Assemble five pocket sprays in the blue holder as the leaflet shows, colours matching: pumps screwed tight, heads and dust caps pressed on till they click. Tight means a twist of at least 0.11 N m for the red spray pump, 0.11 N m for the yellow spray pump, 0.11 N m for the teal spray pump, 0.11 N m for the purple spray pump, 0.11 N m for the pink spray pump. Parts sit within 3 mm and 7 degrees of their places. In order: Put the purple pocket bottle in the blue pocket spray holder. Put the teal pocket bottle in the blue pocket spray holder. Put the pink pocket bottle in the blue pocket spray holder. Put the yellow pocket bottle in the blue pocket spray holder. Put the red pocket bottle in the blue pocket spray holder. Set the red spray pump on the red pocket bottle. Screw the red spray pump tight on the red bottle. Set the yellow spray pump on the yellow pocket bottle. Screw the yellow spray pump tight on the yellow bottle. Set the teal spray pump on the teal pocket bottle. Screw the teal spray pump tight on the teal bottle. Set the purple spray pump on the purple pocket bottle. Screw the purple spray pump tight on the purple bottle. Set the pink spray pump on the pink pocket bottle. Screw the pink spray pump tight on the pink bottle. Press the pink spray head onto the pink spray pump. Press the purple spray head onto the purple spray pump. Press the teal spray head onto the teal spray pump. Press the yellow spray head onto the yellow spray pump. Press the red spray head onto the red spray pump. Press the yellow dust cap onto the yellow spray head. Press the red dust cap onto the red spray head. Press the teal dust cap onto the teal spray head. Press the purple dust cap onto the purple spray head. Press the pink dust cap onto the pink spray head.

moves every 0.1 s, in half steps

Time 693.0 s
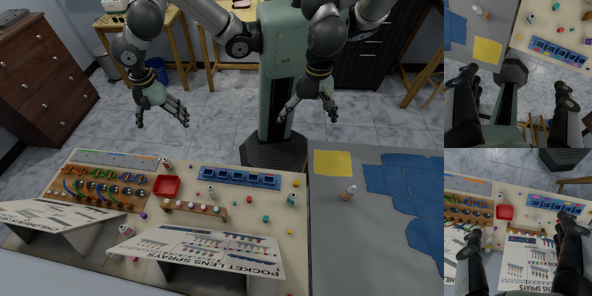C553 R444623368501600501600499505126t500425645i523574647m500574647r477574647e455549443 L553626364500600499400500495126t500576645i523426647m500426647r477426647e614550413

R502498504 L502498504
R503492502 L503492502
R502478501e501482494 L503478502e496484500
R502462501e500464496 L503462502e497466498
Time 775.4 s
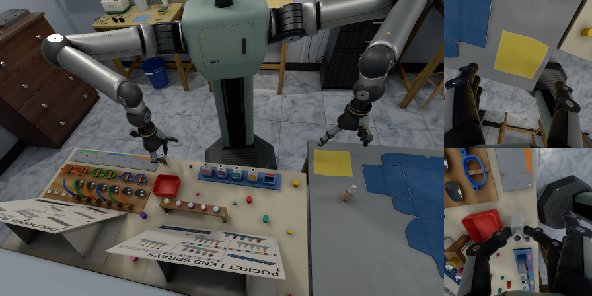C553 R423680376500600500527500596017t500481644i523580644m500515646r477587641e367582414 L595671371500600499400500496126t500576645i523426647m500426647r477426647e635580430

hold
hold
Rr500497501
Rr500496502
R501500503
Rr500496502
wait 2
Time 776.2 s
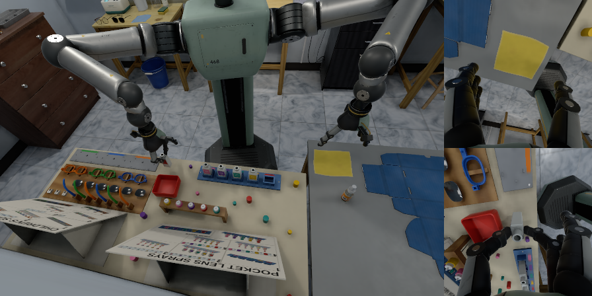C553 R423680376500600500527500596017t500481644i523578645m500515646r477579645e367582414 L595671371500600499400500496126t500576645i523426647m500426647r477426647e635580430

R513494501
R532488501
R559484499e539474456
R583486500500498500500e557470439
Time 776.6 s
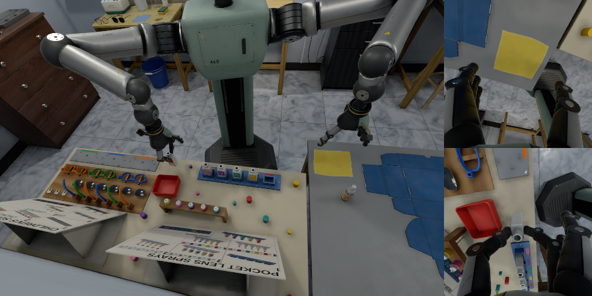C553 R433678375500600500527500596017t500481644i523578645m500515646r477578645e371579409 L595670371501600499400500496126t500576645i523426647m500426647r477426647e635580430

R600488499e573472428
R603490501e579478429
R606490500501498498500e585482433
R604492499e589488437
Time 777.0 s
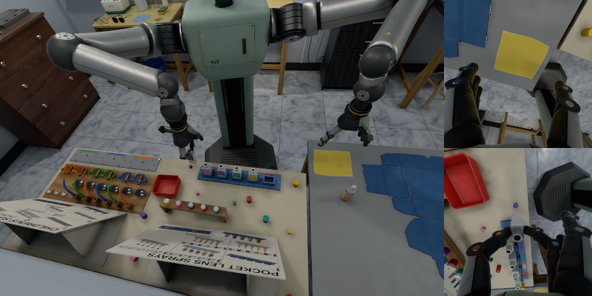C553 R455676375500600501525499597017t500481644i523578645m500515646r477578645e388574394 L595671371500600499400500496126t500576645i523426647m500426647r477426647e635580430

R604496496498498499500e593494442
R602496495498496499500e595494451
R603496494e597496457
R601498493501498498500e596500463
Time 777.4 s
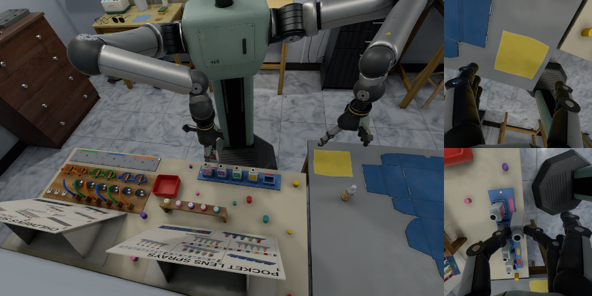C553 R478676374500600501523499597017t500481644i523578645m500515646r477578645e409572383 L596671371500600499400500496126t500576645i523426647m500426647r477426647e635580430

R601498490
R603498486498496499500
R599500484
R600502480
